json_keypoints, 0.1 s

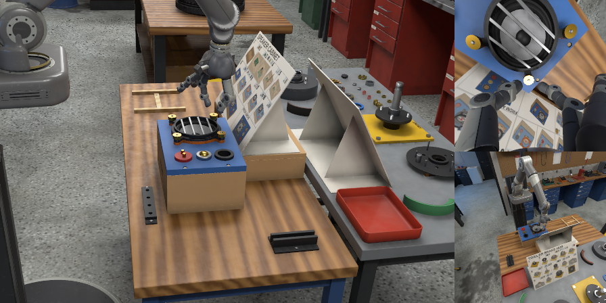R 594 98 1011, -4 7 -100, -52 85 8, 30, tips 0 -28 176, 30 122 159, 0 26 178, -30 123 159. Base. Camera 168 -1448 1694, 26 84 -47, 96 -27 5
{"arm": {"points": [598.8, 89.2, 1130.4, 606.6, 76.6, 1008.7, 580.6, 119.2, 1012.9], "thumb": [0.0, -27.7, 175.8], "index": [30.3, 122.0, 159.4], "middle": [0.0, 25.7, 178.1], "ring": [-30.3, 122.5, 158.6]}, "base": [0.0, 0.0, 0.000]}

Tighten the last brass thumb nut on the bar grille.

{"arm": {"points": [593.4, 84.5, 1135.2, 605.6, 64.7, 1012.8, 570.8, 121.7, 1018.5], "thumb": [0.0, -39.7, 175.8], "index": [30.3, 123.8, 157.4], "middle": [0.0, 37.7, 178.1], "ring": [-30.3, 124.4, 157.7]}, "base": [0.1, 0.0, 0.000]}
